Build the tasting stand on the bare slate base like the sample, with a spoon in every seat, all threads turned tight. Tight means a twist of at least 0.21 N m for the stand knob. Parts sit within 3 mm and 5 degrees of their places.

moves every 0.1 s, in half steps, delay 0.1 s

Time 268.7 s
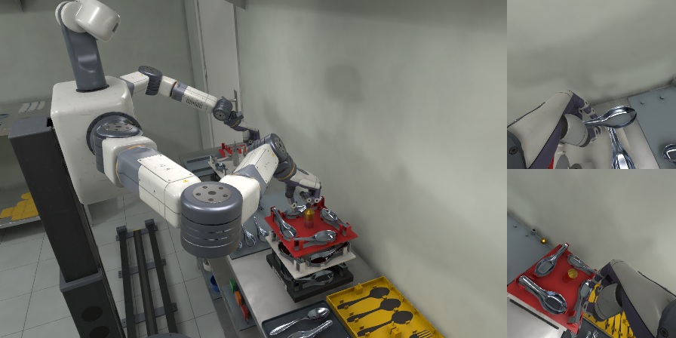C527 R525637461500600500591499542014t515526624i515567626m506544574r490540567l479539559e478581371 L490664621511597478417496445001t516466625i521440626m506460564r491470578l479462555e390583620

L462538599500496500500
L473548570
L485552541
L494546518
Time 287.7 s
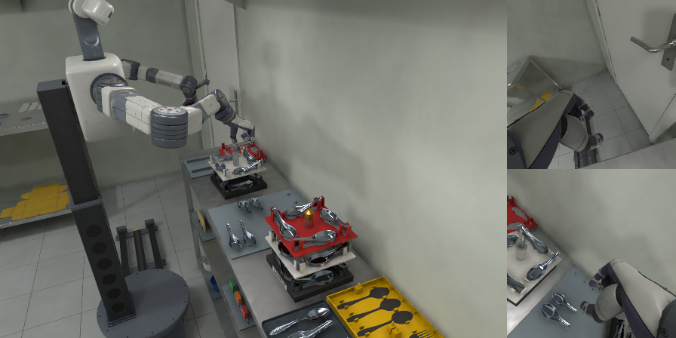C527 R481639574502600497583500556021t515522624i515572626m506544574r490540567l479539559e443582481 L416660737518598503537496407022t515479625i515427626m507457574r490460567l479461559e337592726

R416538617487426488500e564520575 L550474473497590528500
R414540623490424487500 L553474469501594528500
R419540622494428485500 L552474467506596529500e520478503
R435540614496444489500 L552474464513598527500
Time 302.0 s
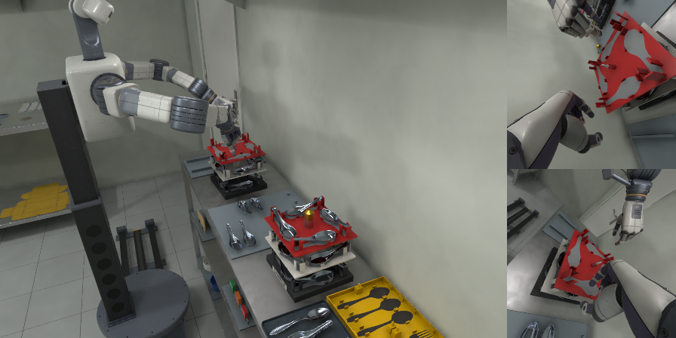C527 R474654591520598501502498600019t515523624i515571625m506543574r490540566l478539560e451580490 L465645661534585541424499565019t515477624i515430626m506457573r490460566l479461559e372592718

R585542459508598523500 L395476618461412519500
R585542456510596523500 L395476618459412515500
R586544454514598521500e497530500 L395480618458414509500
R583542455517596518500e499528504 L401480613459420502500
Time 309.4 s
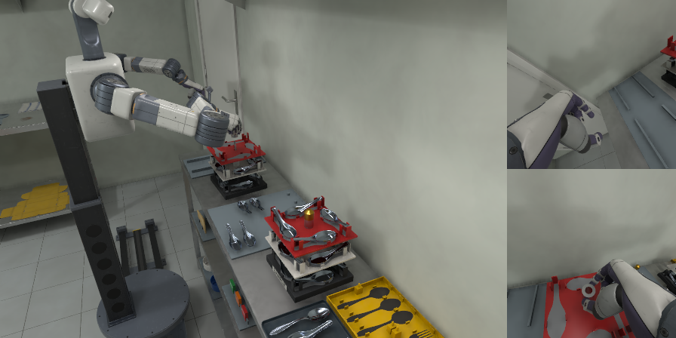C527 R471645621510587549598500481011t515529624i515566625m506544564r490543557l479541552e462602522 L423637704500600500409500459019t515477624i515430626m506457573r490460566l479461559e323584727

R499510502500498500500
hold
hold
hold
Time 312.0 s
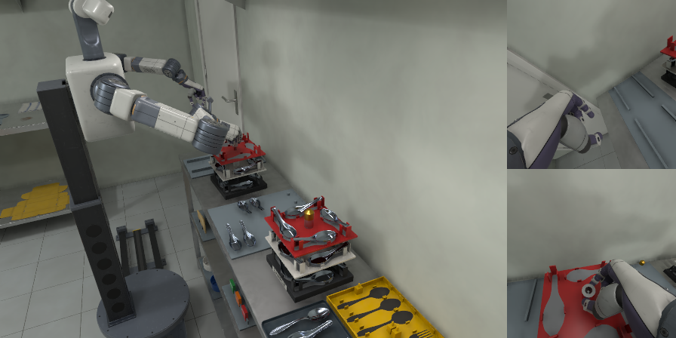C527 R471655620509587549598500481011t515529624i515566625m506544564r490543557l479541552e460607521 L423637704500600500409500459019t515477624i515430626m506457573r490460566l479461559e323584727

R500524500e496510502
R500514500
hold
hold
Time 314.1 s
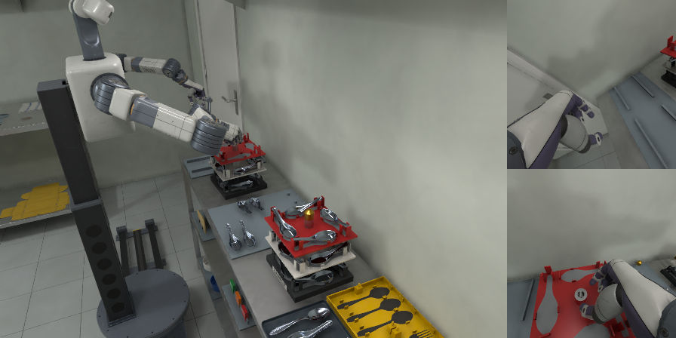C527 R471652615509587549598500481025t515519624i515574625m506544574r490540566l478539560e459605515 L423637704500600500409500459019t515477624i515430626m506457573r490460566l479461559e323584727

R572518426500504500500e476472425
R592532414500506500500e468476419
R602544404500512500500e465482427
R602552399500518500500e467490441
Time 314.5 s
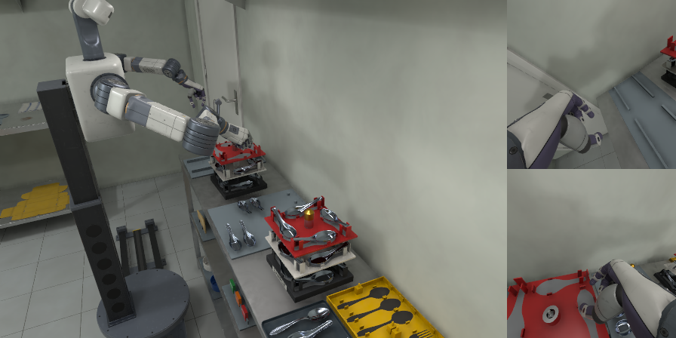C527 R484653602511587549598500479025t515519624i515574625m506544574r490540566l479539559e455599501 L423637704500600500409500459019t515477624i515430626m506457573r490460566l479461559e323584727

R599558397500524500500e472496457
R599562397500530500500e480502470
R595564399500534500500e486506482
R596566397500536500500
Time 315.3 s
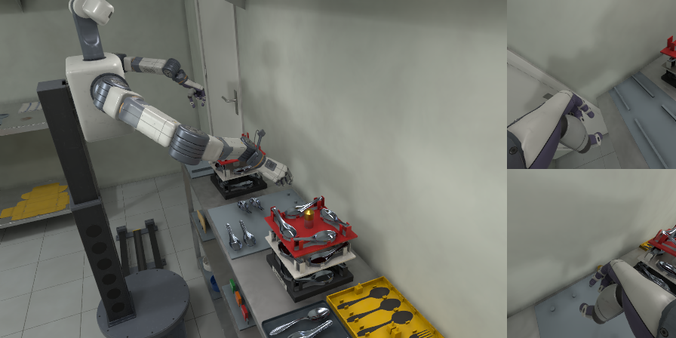C527 R522676562527586542583501444025t515519624i515574625m506544574r490540566l479539559e448601492 L423637704500600500409500459019t515477624i515430626m506457573r490460566l479461559e323584727

R594554410498540499500e518528546
R588552418500538500500e519532554
R575548439500532500500
R559546461498524499500
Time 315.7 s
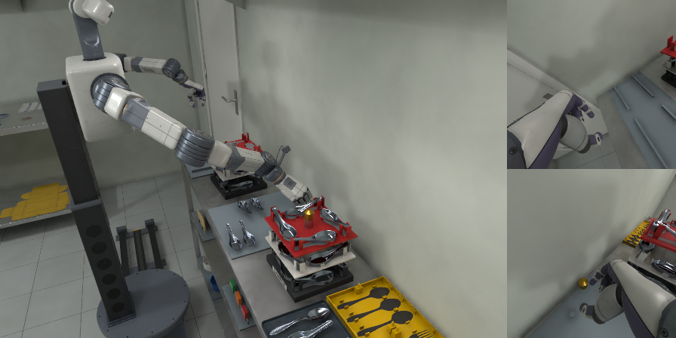C527 R541688543538587533565501424025t515519624i515574625m506544574r490540566l479539559e451606500 L423637704500600500409500459019t515477624i515430626m506457573r490460566l479461559e323584727

R540540487498514499500
R524532501
R511518506
hold
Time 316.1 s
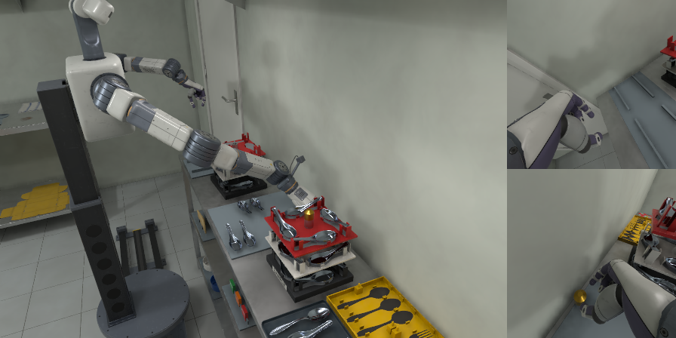C527 R550696538541587529556500417025t515519624i515574625m506544574r490540566l479539559e454613511 L423637704500600500409500459019t515477624i515430626m506457573r490460566l479461559e323584727

hold
hold
hold
R504512505
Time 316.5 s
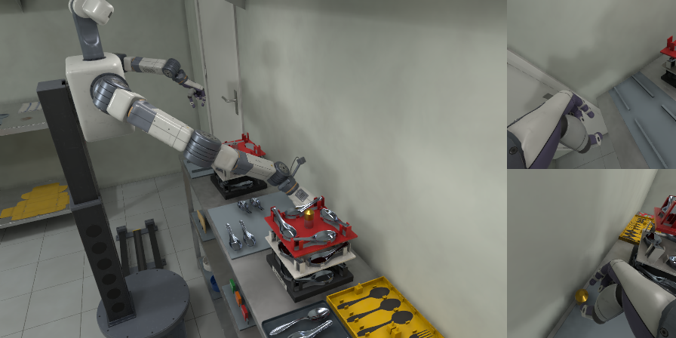C527 R551697539541586528556500417025t515519624i515574625m506544574r490540566l479539559e454613512 L423637704500600500409500459019t515477624i515430626m506457573r490460566l479461559e323584727

R507522508
R509530512
R513528510
R510522507
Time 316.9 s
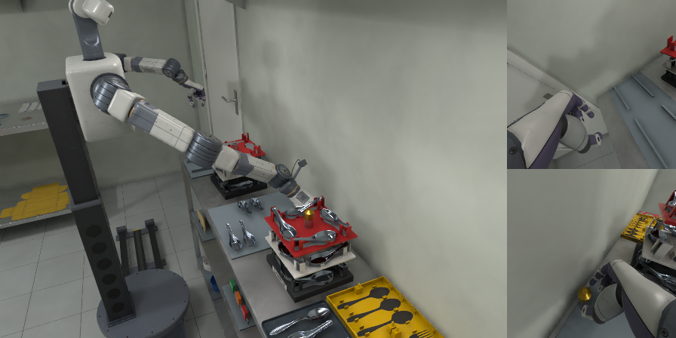C527 R552701540541587528556500417025t515519624i515574625m506544574r490540566l479539559e454616516 L423637704500600500409500459019t515477624i515430626m506457573r490460566l479461559e323584727

R506512505
R502506501
hold
hold
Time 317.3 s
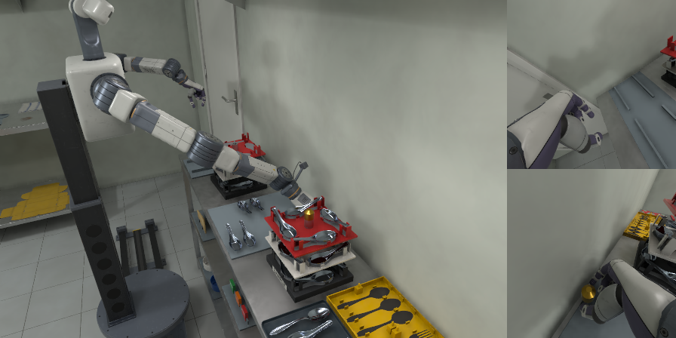C527 R553703541541587528556500417025t515519624i515574625m506544574r490540566l479539559e454618521 L423637704500600500409500459019t515477624i515430626m506457573r490460566l479461559e323584727

hold
Rt500505500i500496500
hold
Rt500505500i500496500
Rt500504500i500496500
Rt500504500i500496500
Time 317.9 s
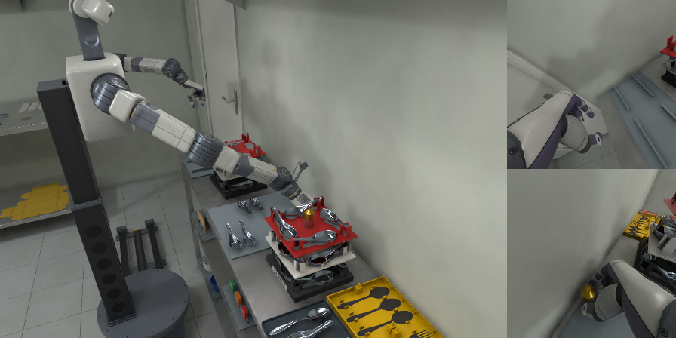C527 R553703541541587528556500417018t515524624i515570625m506544574r490540566l479539559e454618521 L423637704500600500409500459019t515477624i515430626m506457573r490460566l479461559e323584727

Rt500504500i500496500
Rt500501500i500496500
Rt500502499i500498499
Rt501507498i501494498m500500498r500500499l500500499
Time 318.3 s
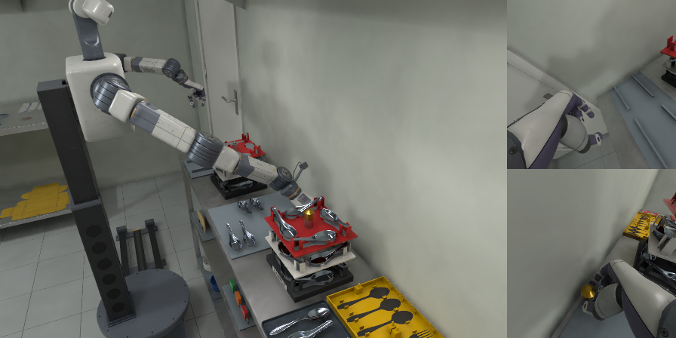C527 R553703541541587528556500417014t515526625i515568626m506544574r490540566l479539559e454618521 L423637704500600500409500459019t515477624i515430626m506457573r490460566l479461559e323584727

Rt501512497i501490497m500500497r500500497l500500497
Rm500500497
Rm500500497r500500497
Rm500500497r500500497l501501498
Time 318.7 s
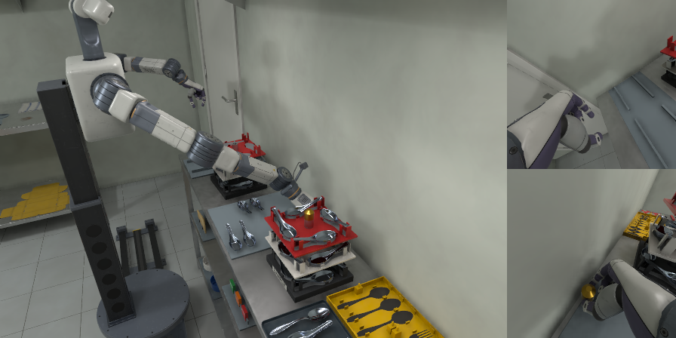C527 R553703541541587528556500417012t515528624i515567625m506544571r490540563l479539557e454618521 L423637704500600500409500459019t515477624i515430626m506457573r490460566l479461559e323584727

Rm500500497l501501498
Rm500500497r500500497l501501498
Rm500500497l500500498
R500490500m500500497r500501497l500500498
R499474502
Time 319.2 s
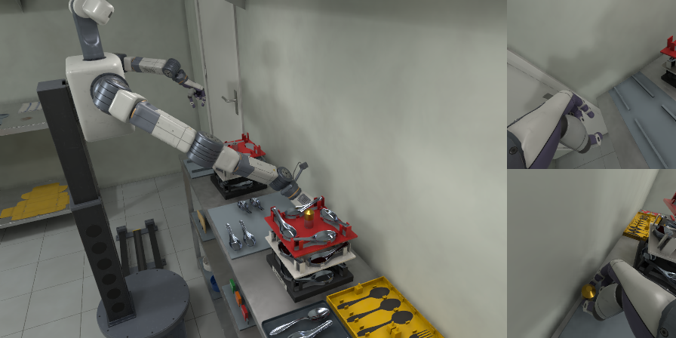C527 R553703541541587528556500417012t515528624i515567625m507544567r490540559l479540554e454618521 L423637704500600500409500459019t515477624i515430626m506457573r490460566l479461559e323584727

R494454508500496500500m500500497l500501498
R480440520500492500500e501458441
R456432539500484500500i502490498m500501498r499501499e498452429
R432430562500476500500e490452426
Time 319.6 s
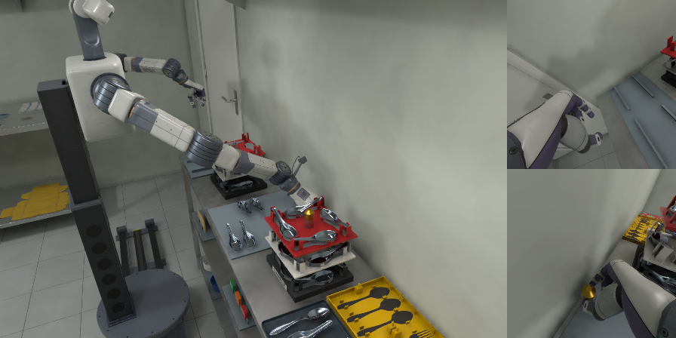C527 R552696542541587529558500419012t515528624i515567625m507544563r490541557l479541552e455614514 L423637704500600500409500459019t515477624i515430626m506457573r490460566l479461559e323584727

R416434577500470500500e486460432
R410434585502468501500r500501499l500501499e486466445
R406434587502466501500e487468453
R407432588500466500500e489470462
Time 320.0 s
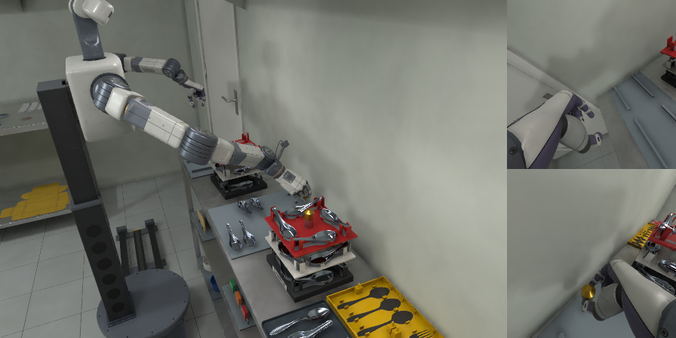C527 R537683556535587535571500430013t515528624i516567625m507545562r490542557l478542551e452605501 L423637704500600500409500459019t515477624i515430626m506457573r490460566l479461559e323584727

R407432588500466500500e495472474
R406432590500464500500e498476483
R407432588502466501500e500478490
R406434590502466501500e504482498
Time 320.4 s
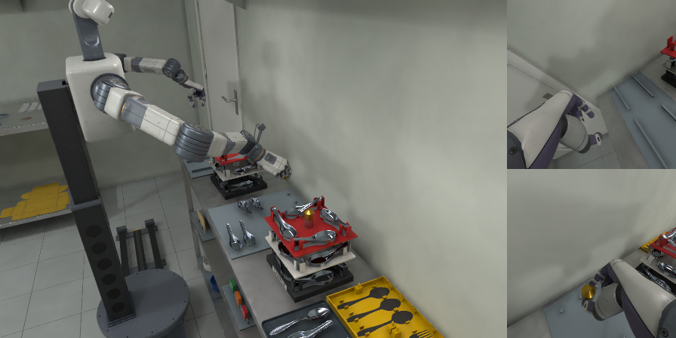C527 R516668575526587543586499450013t515528624i516567625m507545562r490542556l478542551e451599495 L423637704500600500409500459019t515477624i515430626m506457573r490460566l479461559e323584727

R408434591500468500500e510486507
R406436592499468502500e516490519
R408438594500472500500e520494530
R408442594502476501500e525498543
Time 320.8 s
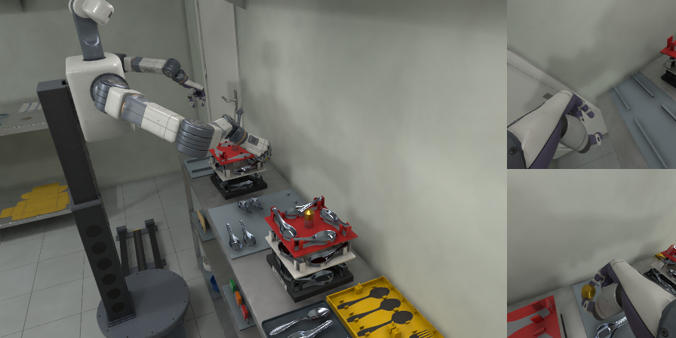C527 R500657590517587547594500467013t515528624i516567625m507545562r490542556l478542551e453597497 L423637704500600500409500459019t515477624i515430626m506457573r490460566l479461559e323584727

R410448595500482500500e532504561
R411456596500486500500e535510581
R418470591e532516588 L500500500
R432484579502496501500e524518585
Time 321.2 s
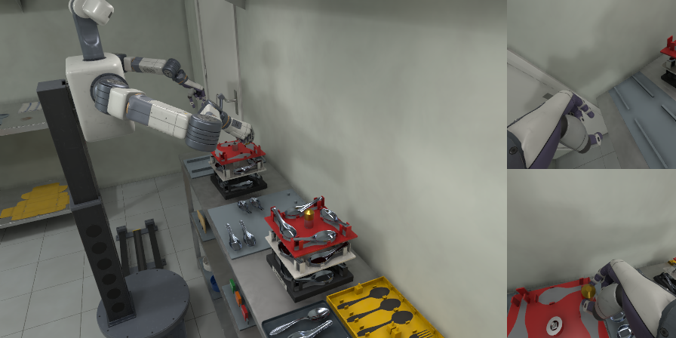C527 R482647609511587549598499479013t515528624i516567625m507545562r490542556l478542551e458598508 L423637704500600500409500459019t515477624i515430626m506457573r490460566l479461559e323584727

R451502556
R472516531500498500500
R489520512
hold
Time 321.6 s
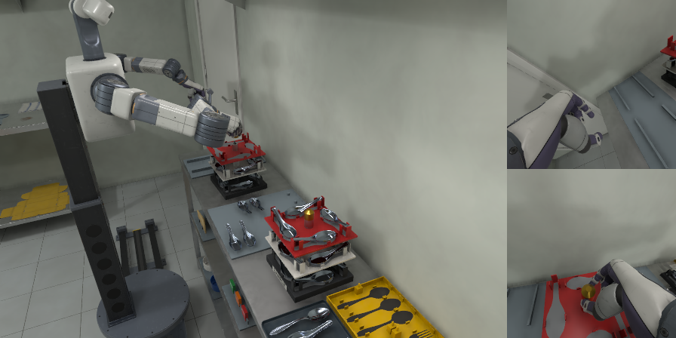C527 R472646621510587549598500481013t515528624i516567625m507545562r490542556l478542551e462601521 L423637704500600500409500459019t515477624i515430626m506457573r490460566l479461559e323584727

hold
hold
hold
hold
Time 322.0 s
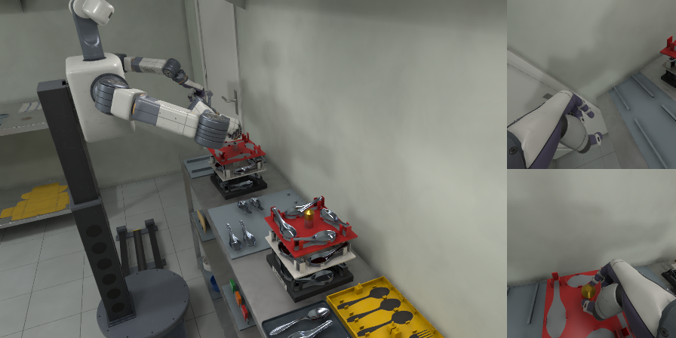C527 R471648621510587549598500481013t515528624i516567625m507545562r490542556l478542551e461602521 L423637704500600500409500459019t515477624i515430626m506457573r490460566l479461559e323584727

hold
R500500500t503510498r500501500
hold
hold
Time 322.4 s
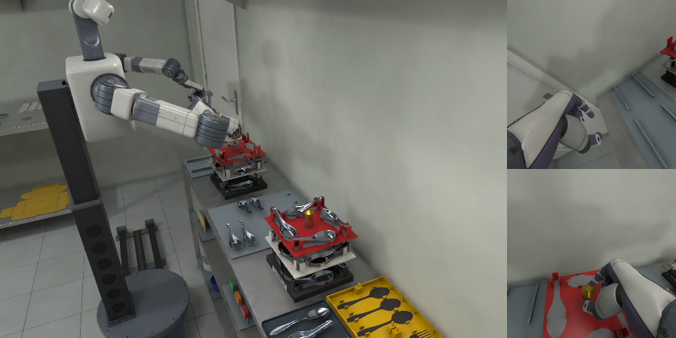C527 R471648621510587549598500482013t516528624i516567625m507545562r490543556l478542551e461602521 L423637704500600500409500459019t515477624i515430626m506457573r490460566l479461559e323584727

R496502499
R495506496499500502500
R495510496
R500512497
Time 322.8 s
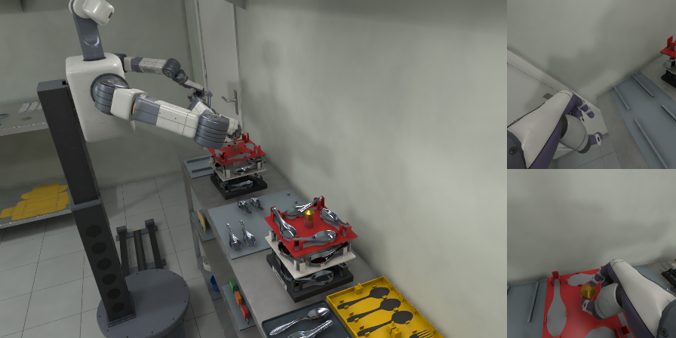C527 R471649621509587549598500482013t516528624i516567625m507545562r490543556l478542551e461603521 L423637704500600500409500459019t515477624i515430626m506457573r490460566l479461559e323584727

R500512500
R500512500t500510497
R499512502
R500514500
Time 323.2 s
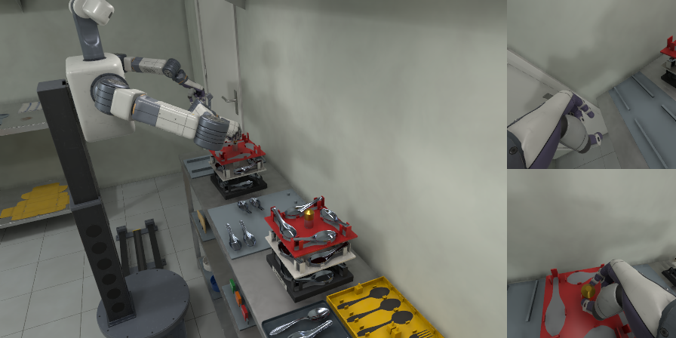C527 R471651621509587549598500482013t516528624i516567625m507545562r490543556l478542551e461604521 L423637704500600500409500459019t515477624i515430626m506457573r490460566l479461559e323584727

R500514500
R498510499
hold
R500500500
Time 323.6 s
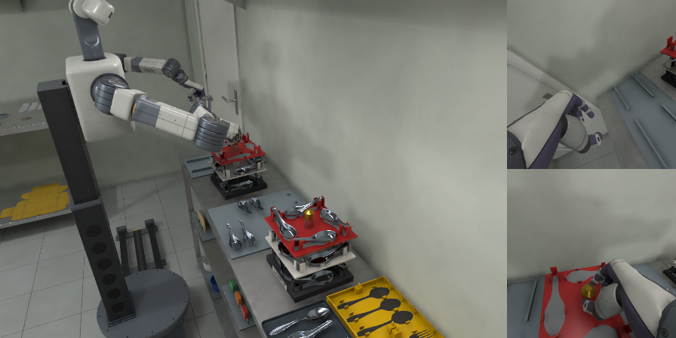C527 R471653621509587549598500482012t515529624i516567625m507545562r490543556l478542551e460605521 L423637704500600500409500459019t515477624i515430626m506457573r490460566l479461559e323584727

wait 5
Rt501506499i501493498
Rt500501500i500498500
Rt500498500i500502500
Rt500497500i500504500
Rt500497500
hold
Rt500497500m500499505r500500503l500499501
Rm500498507r500498506l501497503
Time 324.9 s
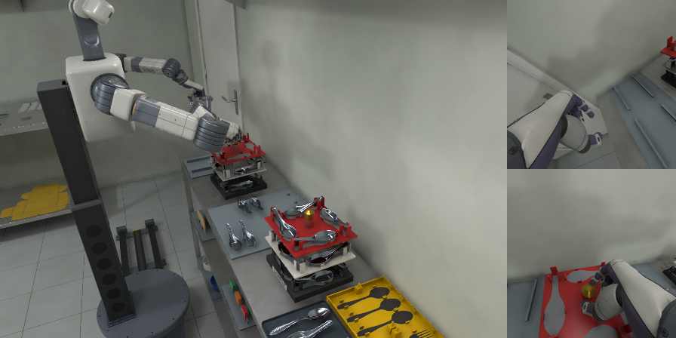C527 R471653621509587549598500482018t515525624i516571625m507545562r490543556l478542551e460605521 L423637704500600500409500459019t515477624i515430626m506457573r490460566l479461559e323584727

Ri499500500m500498508r500499504l500499504
R498498499m500500506r500498505l500499503
R498494496t500499500m500501505r500499504l500499502
R498478489m500500502r500498503l501498503
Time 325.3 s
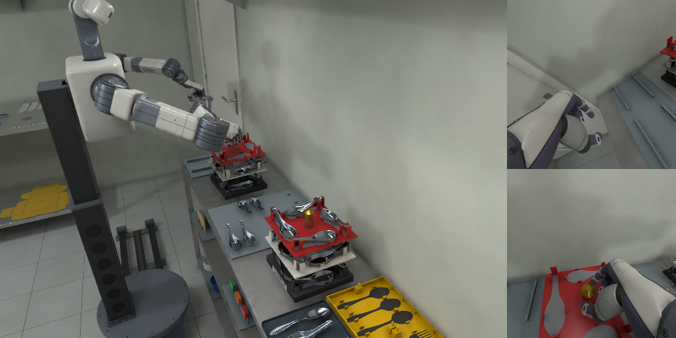C527 R471653621509587549598500482019t515523624i515571625m507543571r490542561l478540554e460605521 L423637704500600500409500459019t515477624i515430626m506457573r490460566l479461559e323584727

R500464480500498500500m500500502r500500502
R506452472496494502500r500500502l501499502
R520454470489486502500l500500502
R539468477479472502500
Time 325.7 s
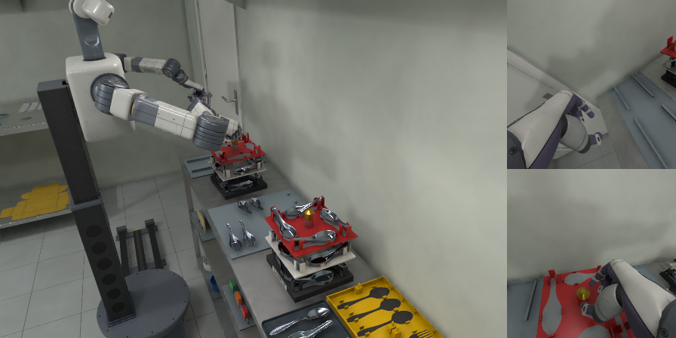C527 R471646616507588548599500484020t515522624i515572625m507543574r490540565l479538558e461600516 L423637704500600500409500459019t515477624i515430626m506457573r490460566l479461559e323584727

R562488487470458500500e505446474
R586502494461446499500l500501501e508446489
R598510496456440495500e511452506
R587516497460444493500e511466516
